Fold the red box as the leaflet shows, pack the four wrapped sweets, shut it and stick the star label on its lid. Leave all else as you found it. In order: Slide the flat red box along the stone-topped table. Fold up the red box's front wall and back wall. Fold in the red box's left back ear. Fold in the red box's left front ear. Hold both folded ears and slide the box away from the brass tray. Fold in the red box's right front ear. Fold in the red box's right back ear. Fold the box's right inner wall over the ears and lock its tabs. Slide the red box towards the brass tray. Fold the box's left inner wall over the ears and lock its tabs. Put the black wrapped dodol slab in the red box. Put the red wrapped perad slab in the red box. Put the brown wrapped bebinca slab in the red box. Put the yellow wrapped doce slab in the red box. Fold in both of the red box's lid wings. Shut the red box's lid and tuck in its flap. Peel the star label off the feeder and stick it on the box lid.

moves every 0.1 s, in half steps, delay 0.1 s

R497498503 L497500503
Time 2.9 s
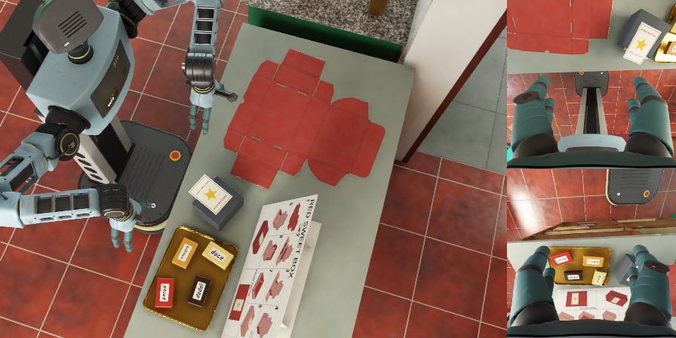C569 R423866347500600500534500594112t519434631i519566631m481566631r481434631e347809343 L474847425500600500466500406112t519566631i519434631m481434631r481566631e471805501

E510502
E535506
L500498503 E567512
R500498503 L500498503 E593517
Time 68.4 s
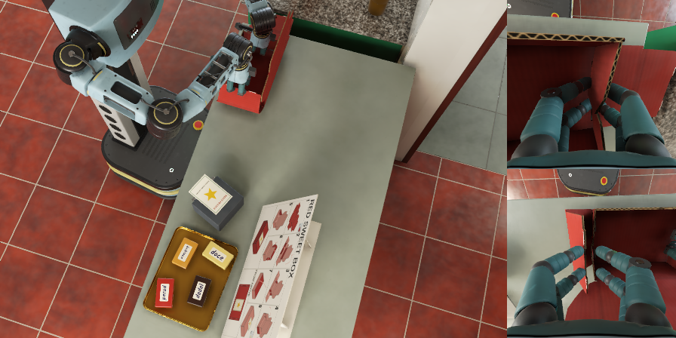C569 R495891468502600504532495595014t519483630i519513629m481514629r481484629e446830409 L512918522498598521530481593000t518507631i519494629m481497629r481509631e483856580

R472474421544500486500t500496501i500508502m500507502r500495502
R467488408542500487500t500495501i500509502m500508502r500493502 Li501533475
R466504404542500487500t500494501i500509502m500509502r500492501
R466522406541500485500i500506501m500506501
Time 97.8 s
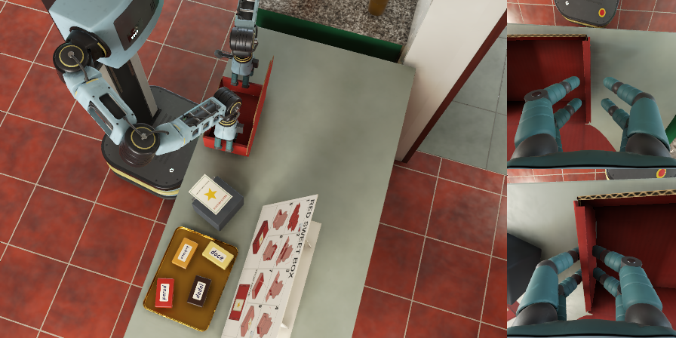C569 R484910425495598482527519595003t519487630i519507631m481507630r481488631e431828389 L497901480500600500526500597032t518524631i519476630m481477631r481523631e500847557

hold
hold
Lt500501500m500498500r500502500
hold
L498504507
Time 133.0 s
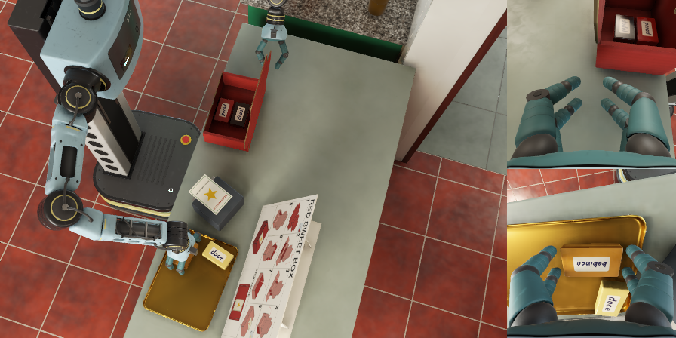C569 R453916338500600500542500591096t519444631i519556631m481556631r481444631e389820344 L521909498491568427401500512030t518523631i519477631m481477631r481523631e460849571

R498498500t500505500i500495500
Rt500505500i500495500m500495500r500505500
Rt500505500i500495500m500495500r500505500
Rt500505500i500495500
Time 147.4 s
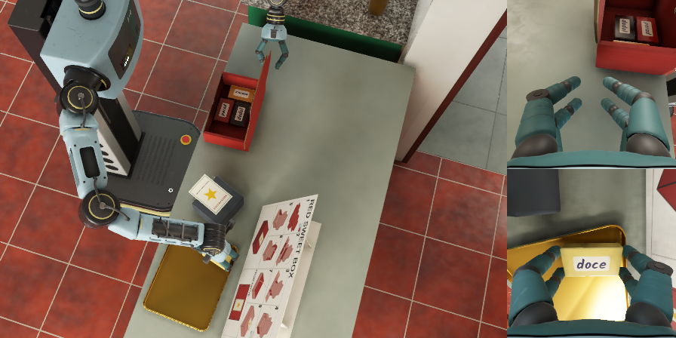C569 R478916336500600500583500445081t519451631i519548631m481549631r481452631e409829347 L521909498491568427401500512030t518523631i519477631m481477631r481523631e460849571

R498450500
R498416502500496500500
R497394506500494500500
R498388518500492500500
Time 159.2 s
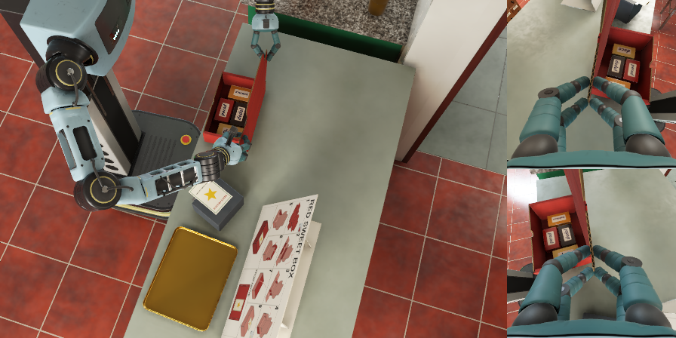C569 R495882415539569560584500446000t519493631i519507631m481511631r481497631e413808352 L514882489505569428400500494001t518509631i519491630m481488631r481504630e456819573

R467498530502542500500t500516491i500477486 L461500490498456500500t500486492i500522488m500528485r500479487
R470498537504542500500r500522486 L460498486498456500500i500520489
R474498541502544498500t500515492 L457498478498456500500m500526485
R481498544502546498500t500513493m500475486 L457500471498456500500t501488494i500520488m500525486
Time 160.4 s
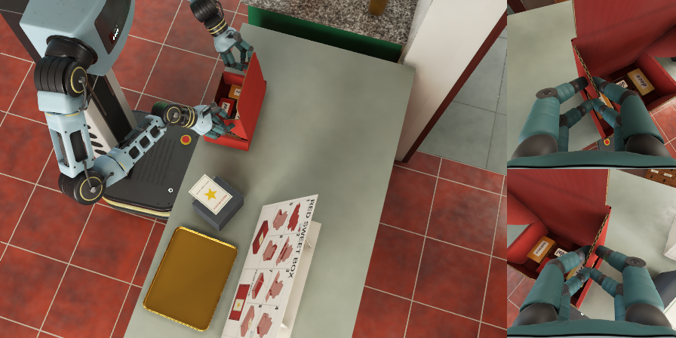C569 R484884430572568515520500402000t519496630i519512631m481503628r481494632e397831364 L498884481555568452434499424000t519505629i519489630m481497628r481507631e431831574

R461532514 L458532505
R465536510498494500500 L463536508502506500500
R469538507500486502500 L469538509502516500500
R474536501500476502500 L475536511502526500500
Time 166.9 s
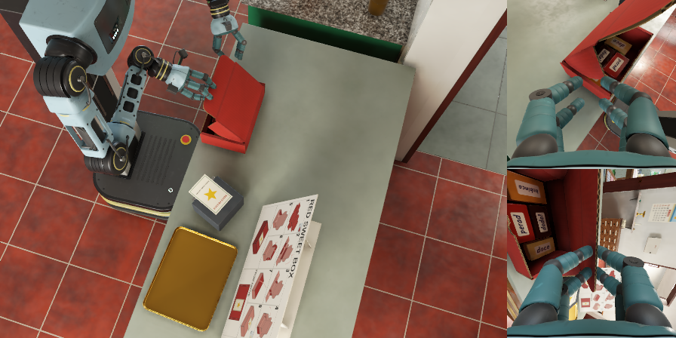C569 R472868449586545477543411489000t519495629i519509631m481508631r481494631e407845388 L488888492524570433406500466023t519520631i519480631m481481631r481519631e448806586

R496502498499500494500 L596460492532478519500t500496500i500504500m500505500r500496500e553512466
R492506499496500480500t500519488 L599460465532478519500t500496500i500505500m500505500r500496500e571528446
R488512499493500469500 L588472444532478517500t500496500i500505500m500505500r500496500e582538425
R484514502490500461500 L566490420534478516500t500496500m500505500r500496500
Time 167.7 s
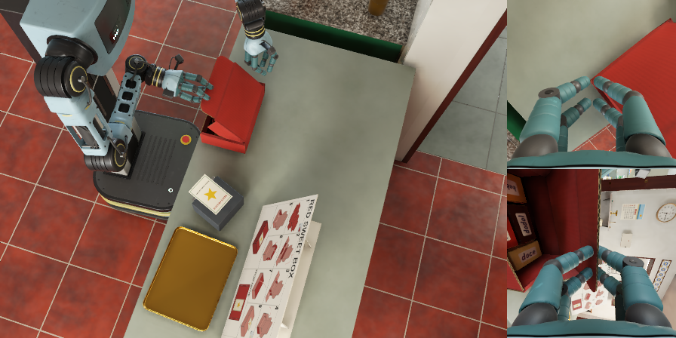C569 R470871450595516474516401496000t519496629i519509631m481508631r481495630e405846390 L514884477517594472419497441003t519510631i519491631m481493631r481510631e469814563

R490518499489500457500 L494538372517488506500t500496500i500505500r500495500
R492518499487500457500 L486538373t500498500i500503499m500504499r500497499e517524361
R492516501490500463500t500518489i500464474m500462471 L482538389t500491496i500514493m500516492r500485493
R494510501493498475500 L480536430t500492496i500512494m500513493r500488494
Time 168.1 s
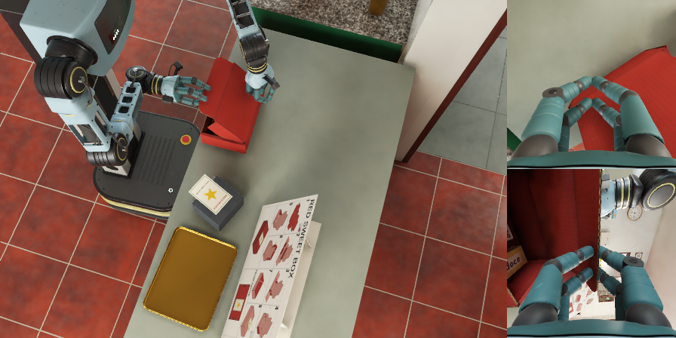C569 R469873450596491474491400503000t519496628i519509631m481509632r481495630e405848394 L513891456514597482423500436000t519507631i519494631m481494632r481507631e476821537

L478532468500500498500t500497499i500505498m500506498r500494498
L481526494i500504498m500505498r500495498
R498500502 L486518502500500500500
R500506500497500494500e491504509 L492512503502500502500i500504498m500505497
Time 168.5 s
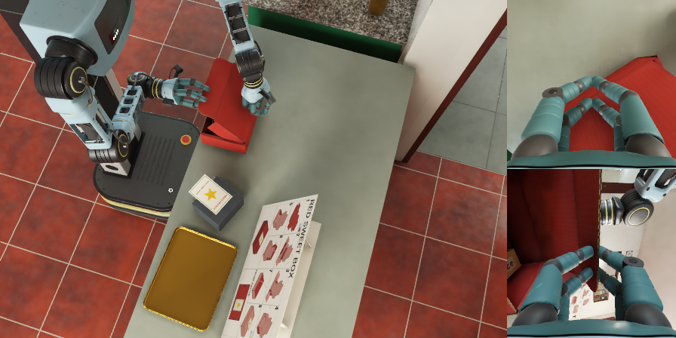C569 R468874450595483475484401504000t519496629i519509631m481509632r481495630e406848397 L511896449515597483423500436000t519507631i519494631m481495631r481507631e475823528

R502512500497500490500e490506515 L496506500504500504500
R502518500497500488500t500517490m500462470r500532476 L498502500505500506500r500495497
R506520499497500488500 L500500498505500506500t500498499r500496498
R510522497497500488500 L502500500504500504500r500496498
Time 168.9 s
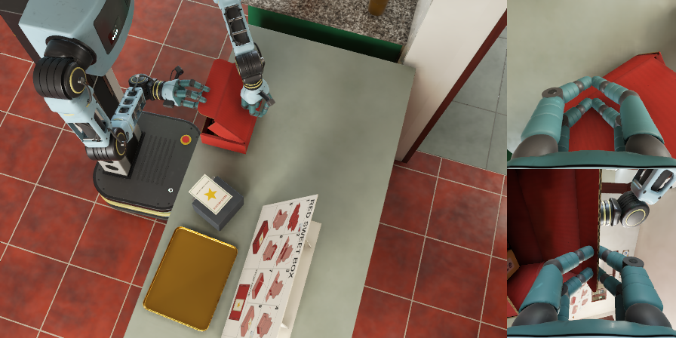C569 R468876450594478475479402506000t519496628i519509631m481509632r481496630e404849399 L509897449513598485423500436000t519507631i519494631m481495631r481507631e475824527

R516524496497500490500 Li500504498m500505498
R518524496497500490500 L502500500502500502500
R518524496497500490500 Lm500505498r500498499
R520522496497500490500
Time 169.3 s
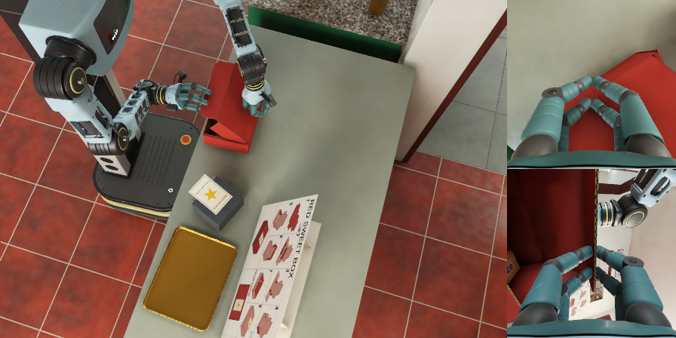C569 R470880449593471476472404508000t519496629i519508630m481508631r481495630e405849403 L510897449511598487423500436000t519507631i519494631m481493631r481505630e475823525

R520524496499500490500 Lr500499499
R522524496499502492500i500467476m500463472
R522526496499502492500 Lm500505497
R522524496497502492500
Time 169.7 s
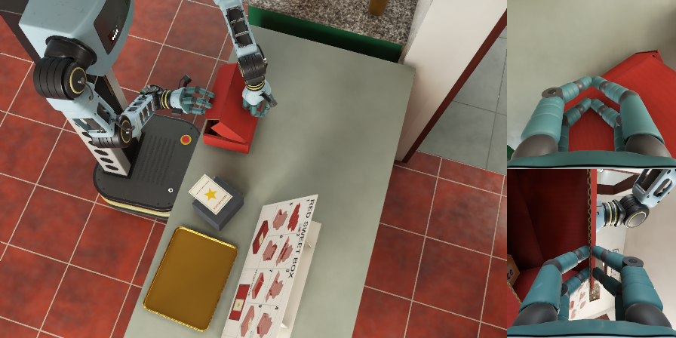C569 R473883449591465476467406509000t519494630i519507629m481507630r481494631e407850409 L510897449511599487423500436000t519507631i519494631m481493631r481505630e475823525

R520520496497500492500t500520488i500469478m500465473r500534473 L494496501
R514512496 L488486503m500505498
Rt500522487i500471480m500466475r500535473 L483472506r500500499
L475460507m500504498
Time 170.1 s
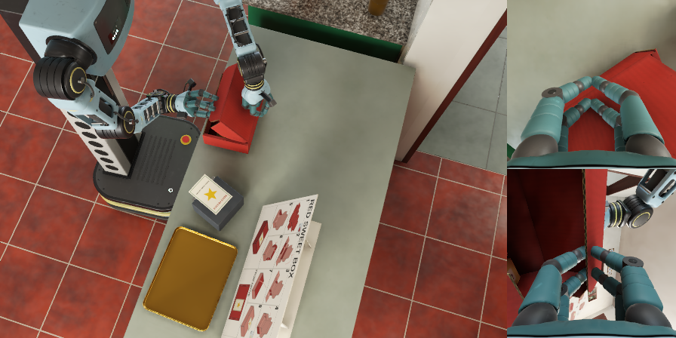C569 R475886448589460477461408511000t519493630i519506628m481505629r481493632e409849415 L510896449511599487423500436000t519507631i519494631m481493631r481506629e475823525

R504504500 L471456509m500504498
L471460507i500503498
Ri500471481r500536472 L477472507
L484486504t500499499
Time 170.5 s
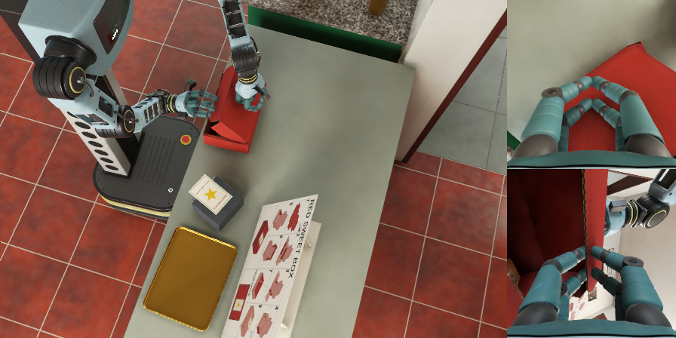C569 R476886448589460477461408511000t519493630i519506628m481506629r481493632e409849416 L505889451511598486423500436000t519507631i519494631m481494630r481507629e476822530

L490496503
Lr500498500
Lt500498499
hold
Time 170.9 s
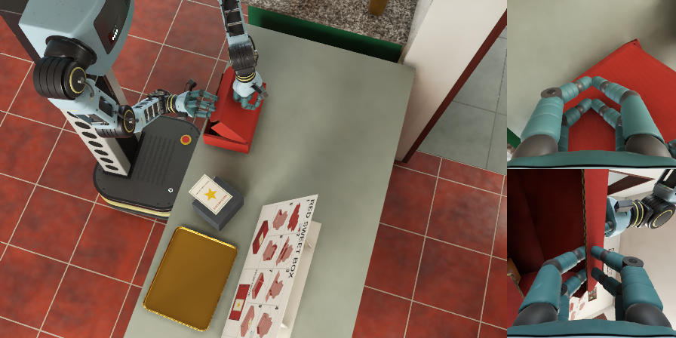C569 R476886448589460477461408511000t519493630i519506628m481505629r481493632e409849416 L504887451511598487423500436000t519507631i519494630m481494630r481507629e476822531

hold
R504500496502500504500t500514493i500482491m500478488r500524486 L498500498500498500500
R505500493503498506500t500503499i500497499m500496498r500504498 L500498496
R507500491503498510500t500498500i500502500m500502500r500498500
R505500493503498512500t500497500i500504500m500504500r500496500
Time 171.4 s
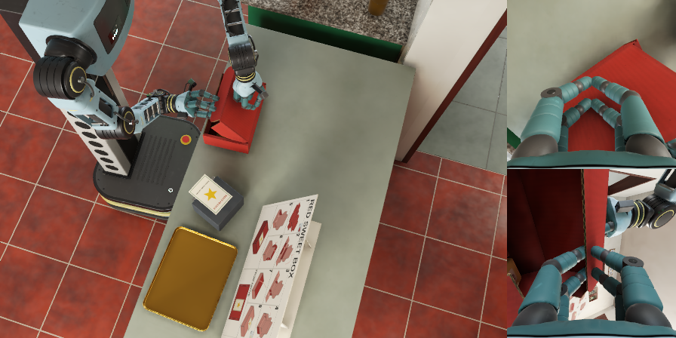C569 R476886448589461477463408510000t519491631i519506629m481507630r481492632e409849415 L504887451511598487424500435000t519507630i519494630m481493631r481506629e476822531

R503500494503500514500t500493499i500508500m500508500r500490499
R502500496504500516500t500482499i500521501m500519500r500480498 L498500498
R502500496506500519500t500485500i500523501m500521500r500484499
R500502498507500525500i500523501m500520500r500490499
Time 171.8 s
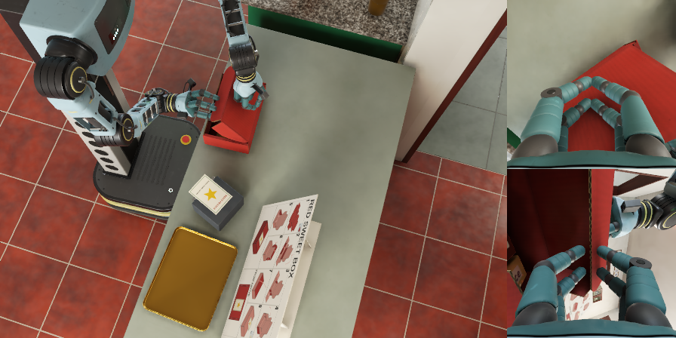C569 R477887447592468477469405508015t519484630i519515629m481515630r481483632e408849410 L504887451511598487424500435000t519507630i519494630m481493631r481506629e476822530

R500504498507500531500i500516500m500513500r500497500 L496502500
R496506500510500537500i500510500m500507500 Li500504499r500501500
R494506501510500541500i500504500m500502500 L494504501m500504498e502496500
R490508501511500543500i500495501m500497501 L492506501
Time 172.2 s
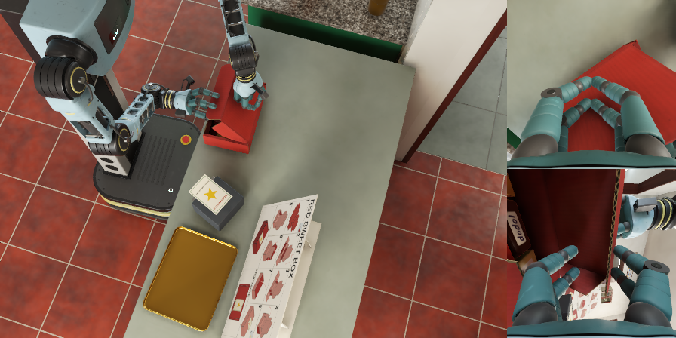C569 R477888447596488475489401503049t519474631i519539630m481538630r481473631e406849403 L504887451511598487424500435000t519507630i519494630m481493631r481505629e476822530

R488508501511500545500i500492501m500493501 L488506503496500496500
R486510502513500545500i500490501m500491501 L486506504491500493500m500504498
R488508503513500545500i500490501m500490501e490494467 L485508506489500489500
R488508503513500545500t500504500i500500501m500501500r500505500 L485508506487500489500
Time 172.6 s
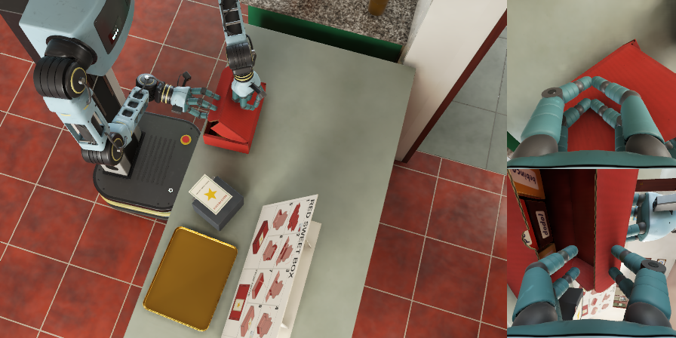C569 R474890447596515475515401496044t519474631i519534631m481533631r481473631e402848396 L503888451514598484424500435000t519507630i519494631m481493630r481505628e476822532

R490508501511500547500i500503500m500503500 L485508506485500488500
R492508501511500547500t500504500r500505500 L483510506485500488500m500503498
R494510501511500547500t500504500r500505500 L481514508487500487500
R496512500511500547500t500504500r500505500 L479516508489500491500r500503501
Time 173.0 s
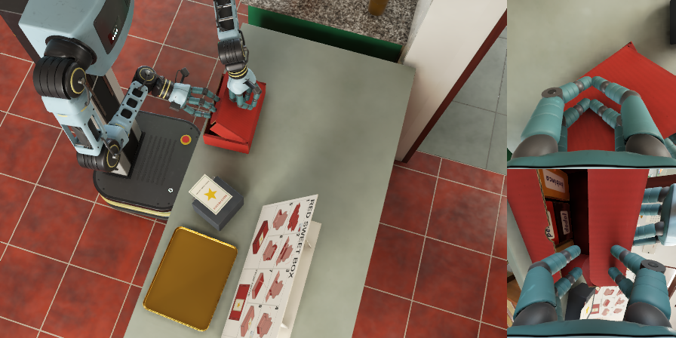C569 R472891448590538477537408491041t519477631i519534631m481534631r481478631e401847391 L501888451520595477424500435000t519507630i519494631m481492631r481504628e474824538

R496516500511500541500t500504500r500505500 L477518509493500495500
R496520500510500535500t500504500r500505500 L477520509m500504499
R496524500t500504501r500505500e508500499 L477522509r500504502
R496526500503502512500t500504500r500505500 L479522508i500503498
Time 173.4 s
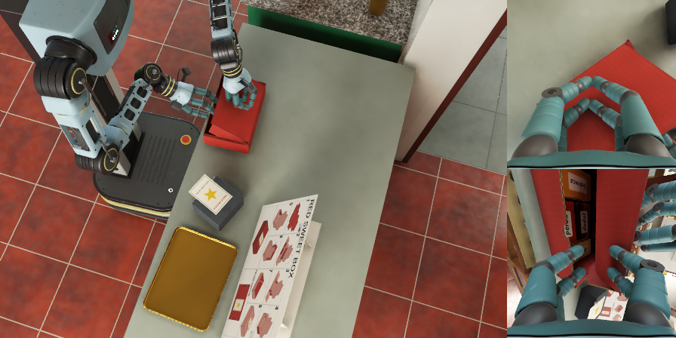C569 R470895448576562481560421485032t519483631i519531630m481531630r481484631e400847389 L498891452525593471424500435000t519507630i519494631m481491631r481503627e472825541

R498528500t500505500r500505500 L479522506r500505502
R498526500t500505500r500505500 L481522506
R500524500t500505500r500505500 L483522506
R500518500t500505500r500505500 L485520506
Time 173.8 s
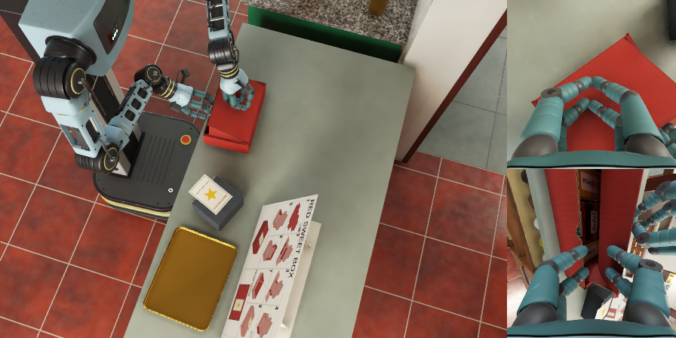C569 R468899449575564481562423484025t519487631i519529630m481529630r481488631e400847390 L497893452525593472424501435000t519507630i519494630m481490631r481502626e471827542

Rt500505500r500505500
Rt500505500r500505500
Rt500502499i500497501m500497501r500504499 Lm500506498
Rt500510495i500484497m500484497r500515492 Lr500504502
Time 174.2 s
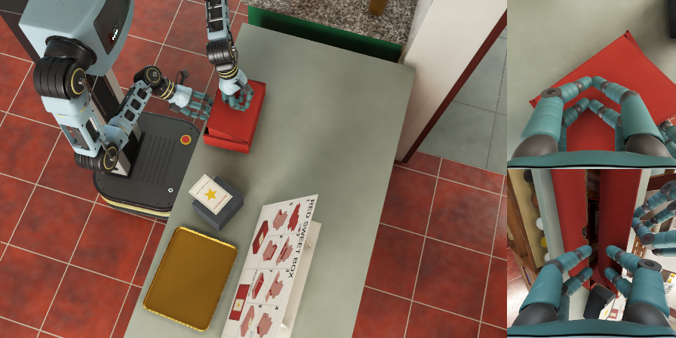C569 R467901449575564481562423484017t519494631i519527630m481527630r481495631e399847391 L496894453525593472424501435000t519507630i519494630m481490631r481503627e470827542

Rt500518489i500471489m500471489r500527482
R504500500t500523485i500467483m500467483r500532474 Lm500506498r500503502
Rt500518489i500474486m500474486r500527479 Lm500506498r500502502
Rt500512493i500481491m500481491r500521485
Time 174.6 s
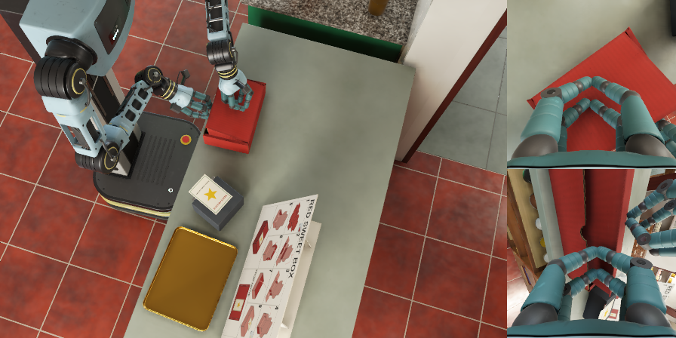C569 R468901449574564481562423484000t519503626i519512627m481513627r481503627e399847391 L495895453525593472424501435000t519507630i519494630m481491631r481505627e470827542

Rt500492505i500508504m500508504r500491504 Lr500501501
Rt500491504i500505504m500506504 Lm500506498
Rr500491504
R496496500i500503503m500504503r500495502 L496506500
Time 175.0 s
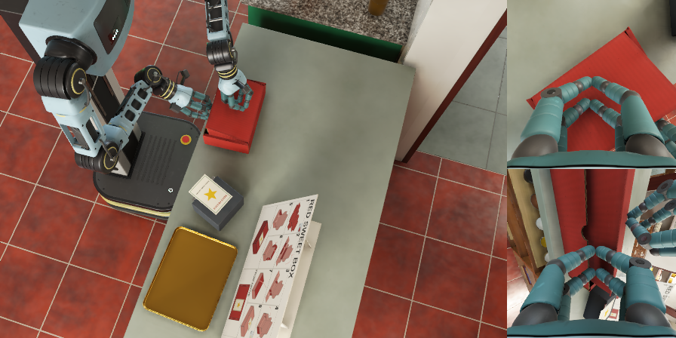C569 R467901449574564481562423484001t519496630i519513629m481513628r481497630e399847391 L495895453524593472424500435000t519507630i519494630m481491631r481504628e470827542

R482488504t500499500i500502502m500502502r500498501 L496510500498498500500
R467480492t500501500i500500502m500501502 L494516501
R455474471i500499501m500500501r500501500 L494520501r500501501
R446470451i500497501m500498501 L494520499e500502496
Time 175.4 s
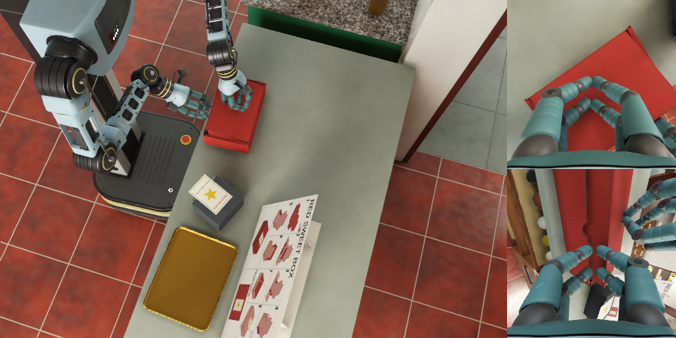C569 R465899449574564481562424484004t519494631i519514631m481515630r481494631e398847390 L495896453525593472424500435000t519507630i519494630m481492630r481505628e469828542

R443468438t500497500i500499500r500496500e469470435 L494520499
R458474426495508492500t500485500i500508500m500507500r500485500e473470441 L496520498r500499500
R479486416490518481500i500508500m500507500e477476458 L498520500m500505499
R494498408485526473500m500506500r500489500e481484474 L498520500r500498500
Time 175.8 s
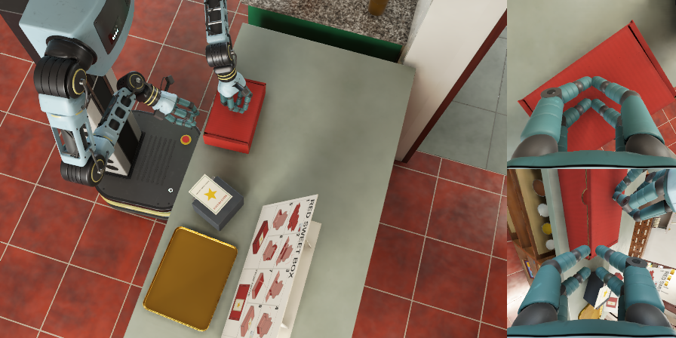C569 R456894438575563479561422483012t519487631i519515631m481516631r481488631e392843380 L494899453525593472424500435000t519507630i519494630m481493630r481507629e469828542

R500502405483528470500 L498518500m500505499
R496508408482530468500 L498516498
R490514409482530468500 L498518498
R481522414482530468500 L498504498
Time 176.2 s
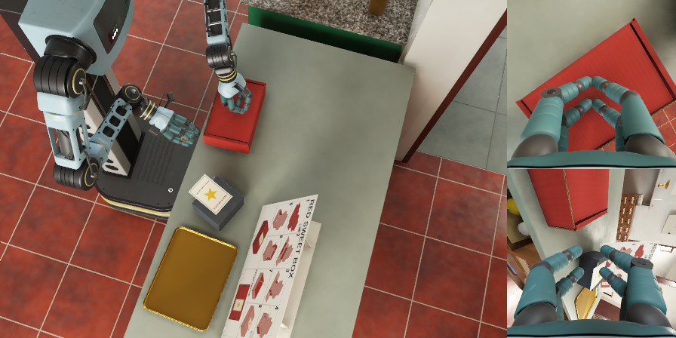C569 R456894422580546461543411483024t519480631i519520631m481520631r481480631e389840376 L494900453525593472424500435000t519507630i519494630m481494630r481507630e469828541

R473528416482530468500 L498484498
R468534423484530467500 L502458498
R466536429485530469500e497516530 L510430499
R485532433487524475500 L515434523507500507500t500501500i500501500m500500499r500500499
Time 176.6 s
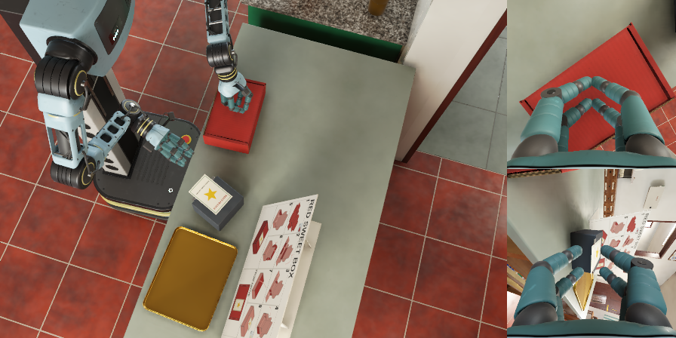C569 R452899407579526444522404486024t519480631i519520631m481520631r481480631e386842378 L495896453524593472424500435000t519507630i519494630m481494630r481508630e469828542

R513526432 L522454554518500516500t500509501i500492501m500491501r500509501
R526518447 L525476582529500523500t500516501i500484501m500482501r500516501
R521510468 L528486593531500527500t500515500i500483501m500482501r500516501e521462524
L525488598533500529500
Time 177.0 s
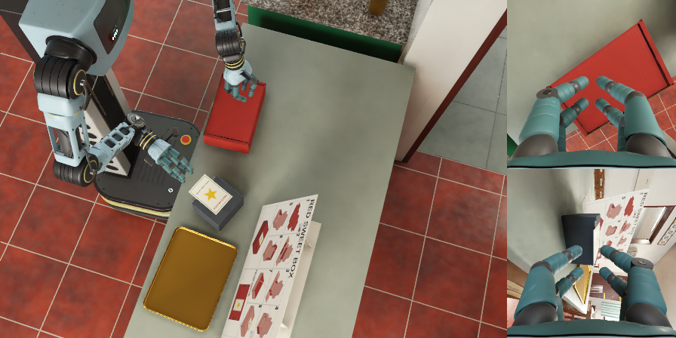C569 R453903396576517437513401489024t519480631i519520631m481520631r481480631e388843380 L498889462516597482424500434016t519518631i519485631m481484631r481517631e472823545

L523488600533500529500i500494500m500494500r500505500
L517490579527500523500
L509494545
L504498518m500501500
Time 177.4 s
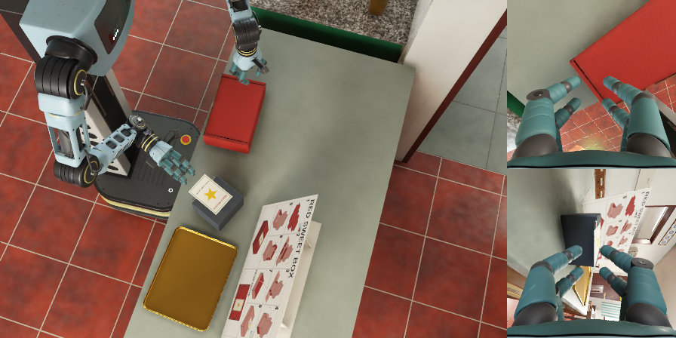C569 R454903396575517437513401489024t519480631i519520631m481520631r481480631e388843379 L502887477501600498424500435031t519524631i519476631m481476631r481524631e475818549

R498500500 Lt500499500r500499500
Li500501500
hold
hold
hold
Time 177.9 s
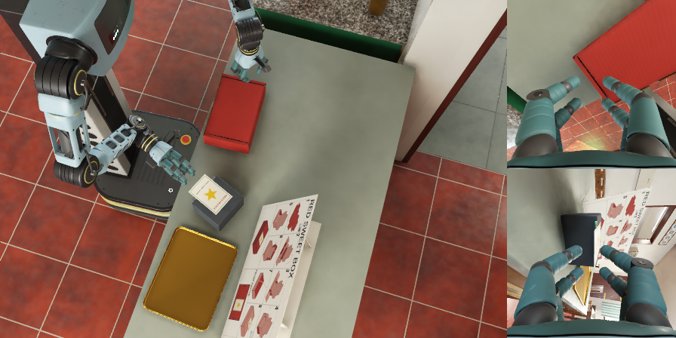C569 R454903396575517437513402489024t519480631i519520631m481520631r481480631e388843379 L502887478500600500424500435030t519523631i519477631m481476631r481523631e475817549

L498500502
R500502502
L500502502
L500500502
R498498500
hold
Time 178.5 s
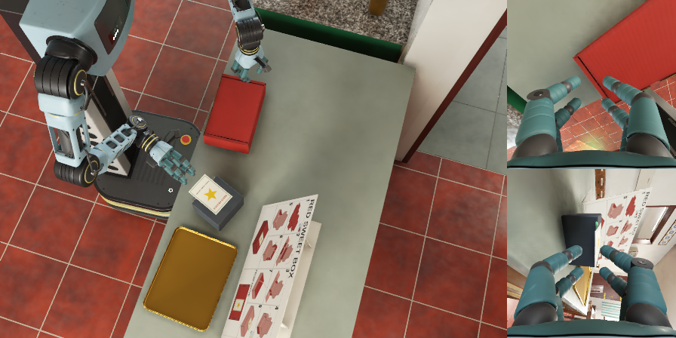C569 R454904396575517437513402489024t519480631i519520631m481520631r481480631e388843380 L503888479500600500424500435030t519523631i519477631m481476631r481523631e475817549

hold
R511500489
R524500479
R535500470
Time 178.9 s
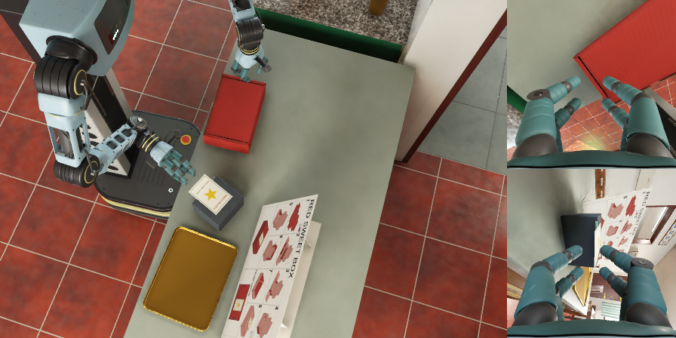C569 R455903395575517437513401489024t519480631i519520631m481520631r481480631e388843379 L502887479500600500424500435030t519523631i519477631m481476631r481523631e475817549

R537498470t500504500i500494500m500495500r500505500 L498500500
R529498475
R522498482t500504500m500495500r500505500
Rt500504501i500494500m500495500r500505500
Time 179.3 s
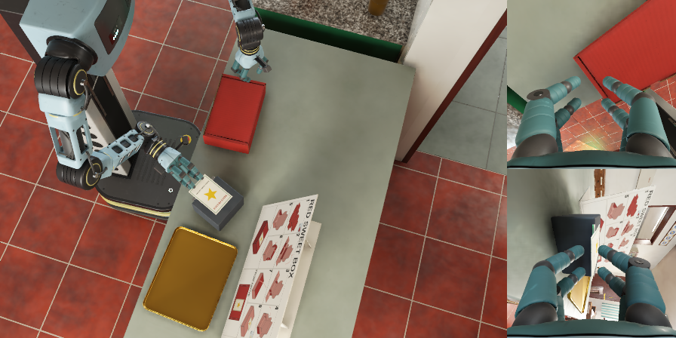C569 R461903390575517437513401489018t519483631i519517631m481517631r481483631e390842377 L503888479500600500424500435030t519523631i519477631m481476631r481523631e475817549

Rt500504500i500494500m500495500r500505500
Rt500505500i500494500m500495500r500505500
Rt500505500i500494500m500495500r500505500
Rt500505500i500494500m500495500r500505500
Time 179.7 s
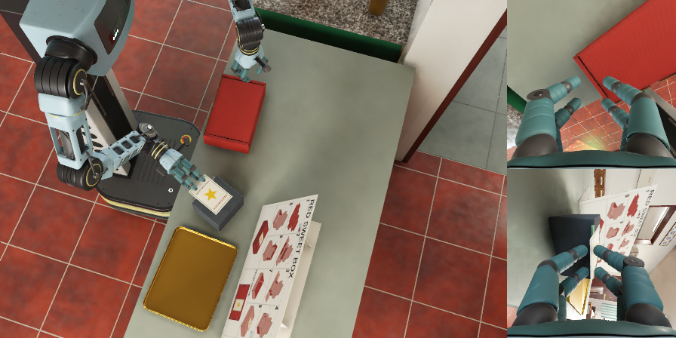C569 R462903389575517437513402489006t519488631i519510631m481511631r481489631e391841377 L502888479500600500424500435030t519523631i519477631m481476631r481523631e475817549

Rt500505500m500495500r500505500
Rt500505500i500499500m500495500r500505500
Rt500501499i500496498m500497499r500503499
Rt500502498i500493496m500496497r500505497
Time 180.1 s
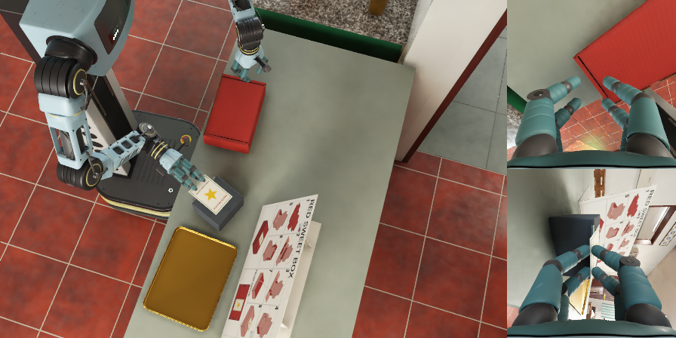C569 R462903389575517437513402489000t519493631i519507632m481507632r481493632e391841377 L502888479500600500424500435030t519523631i519477631m481476631r481523631e475817549

Rm500496497
Ri500494498r500504498
hold
hold
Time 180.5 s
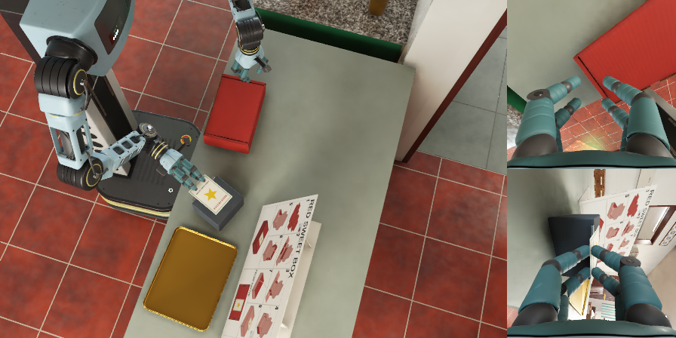C569 R462903389575517437513402489000t519493630i519506631m481507630r481493631e391841377 L503888479500600500424500435030t519523631i519477631m481476631r481523631e475817549

R498484500 L500498502
R500468498 L502498502500502500500
R502452498 L502498502
R504444496
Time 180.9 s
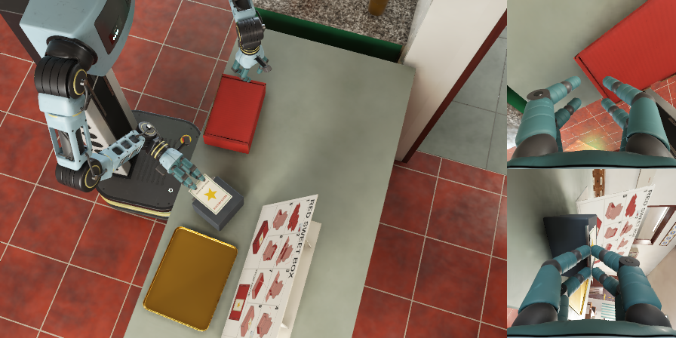C569 R462901389575518437513402489000t519492630i519506631m481507630r481493631e390841376 L503887479500600500424500435030t519523631i519477631m481476631r481523631e475817549

R504436496e500476466
R506434497
R510434515498492500500
R512440539500484500500 L500500502
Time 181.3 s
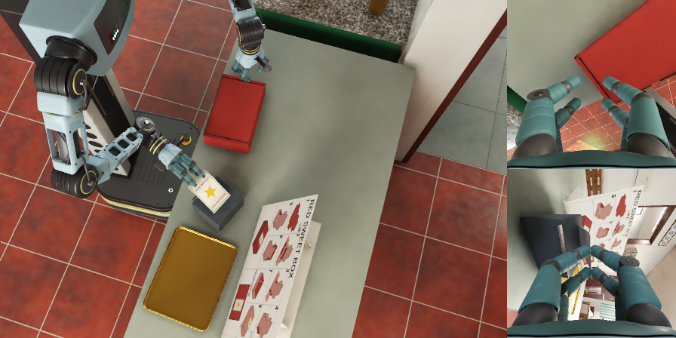C569 R463890388575518437514402488000t519492630i519505631m481507630r481493631e390837370 L503887479500600500424500435030t519523631i519477631m481476631r481523631e475817549

R515458567500478500500
R517478587500476500500
R521492600500476500500
R524498606500476500500e526530539
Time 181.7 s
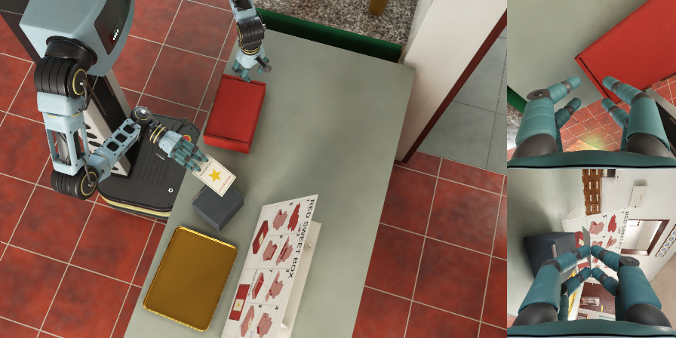C569 R466883400582519447516402490000t519492630i519505631m481507630r481493631e390836369 L503887479500600500424500435030t519523631i519477631m481476631r481523631e475817549

R524500610500476500500e529530543
R524502610500476502500e529528545
R524502608500476502500e527526547
R524502608500474502500e527524547
